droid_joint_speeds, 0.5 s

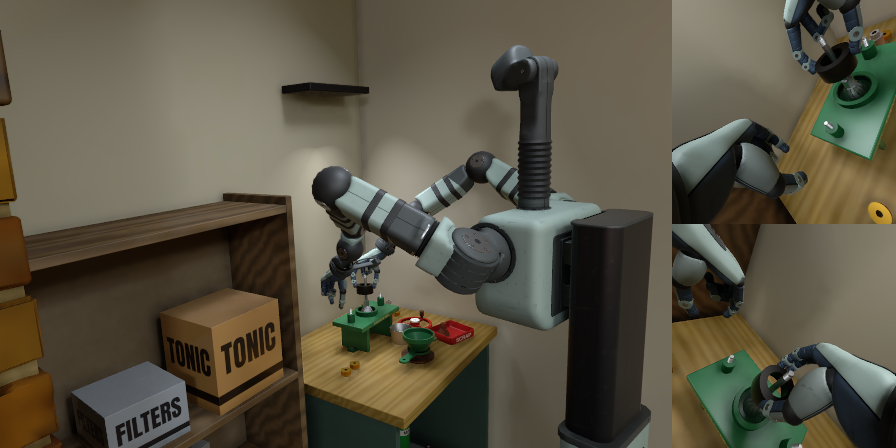R joints 122 7 31 85 3 -11 -21, 588 1 183, -14 24 -96, 88 47 -1, 45, tips 12 12 104, 20 69 105, 6 70 105, -8 37 47. L joints 125 27 43 108 41 14 -22, 551 147 172, 0 1 -100, -99 12 0, 20, tips 13 -17 104, 13 -62 105, 6 -37 62, -8 -34 55. Torso joints 759. Base. Camera -462 957 639, 76 -62 -18, -64 -77 -5

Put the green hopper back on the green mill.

[-0.11, 0.02, 0.04, -0.03, 0.03, 0.06, -0.07, 0.63, 0.000, 0.000, 0.000, 0.000, 0.000, 0.000, 0.000, 0.000, 0.000, 0.000, 0.000, 0.000, 0.00, 0.00, 0.00, 0.00, 0.00, 0.00, 0.00, 0.75, 0.000, 0.000, 0.000, 0.000, 0.000, 0.000, 0.000, 0.000, 0.000, 0.000, 0.000, 0.000, 0.002, 0.000, 0.000, 0.000]
